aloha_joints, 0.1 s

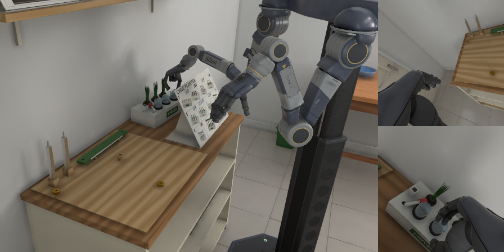R joints 74 24 -17 79 17 -66 -18, 362 -616 187, 0 -1 -100, 76 -65 0, 34, tips 15 22 125, 24 71 125, 6 72 126, -10 40 66, -22 39 60. L joints -13 26 1 126 -8 -116 6, 428 145 385, 0 0 -100, -100 0 0, 96, tips 15 12 123, 21 -106 124, 4 -106 125, -13 -107 122, -28 -104 102. Torso joints 835. Base. Camera 924 1025 835, -34 -83 -45, -93 35 5
[-0.227, 0.462, 0.023, 2.196, -0.146, -2.018, 0.096, 1.00, 0.015, 0.012, 0.123, 0.021, -0.106, 0.124, 0.004, -0.106, 0.125, -0.013, -0.107, 0.122, -0.028, -0.104, 0.102, 1.284, 0.414, -0.292, 1.386, 0.302, -1.156, -0.311, 0.35, 0.015, 0.022, 0.125, 0.024, 0.071, 0.125, 0.006, 0.072, 0.126, -0.010, 0.040, 0.066, -0.022, 0.039, 0.060, 0.835, 0.000, 0.000, 0.000]

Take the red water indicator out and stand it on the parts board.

[-0.227, 0.457, 0.023, 2.196, -0.146, -2.013, 0.097, 1.00, 0.015, 0.012, 0.123, 0.021, -0.106, 0.124, 0.004, -0.106, 0.125, -0.013, -0.107, 0.122, -0.028, -0.104, 0.102, 1.293, 0.458, -0.339, 1.320, 0.424, -1.159, -0.445, 0.35, 0.015, 0.023, 0.125, 0.024, 0.071, 0.125, 0.006, 0.072, 0.125, -0.010, 0.040, 0.065, -0.022, 0.039, 0.060, 0.836, 0.000, 0.000, 0.000]
